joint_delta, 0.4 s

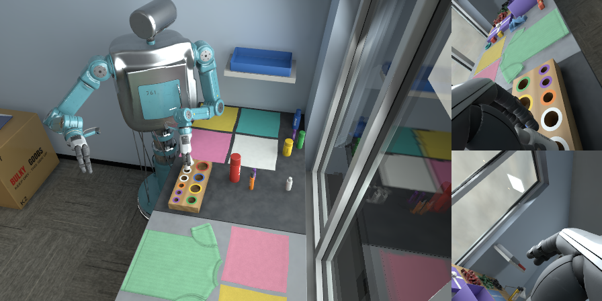R joints 14 50 2 122 26 -40 29, 558 -350 383, 74 7 -67, 66 6 74, 96, tips 15 -12 123, 21 106 124, 4 106 125. L joints 11 11 -49 122 -13 -89 41, 361 40 108, 1 -1 -100, -99 13 -1, 19, tips 16 -28 124, 22 -59 125, 4 -64 125. Torso joints 357. Base. Camera 1444 -196 1193, -68 28 -68, 36 93 2

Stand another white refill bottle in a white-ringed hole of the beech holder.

Rt500500500i500500500 L498501500494500507502485t501487496i499508497m500505498 B500500500
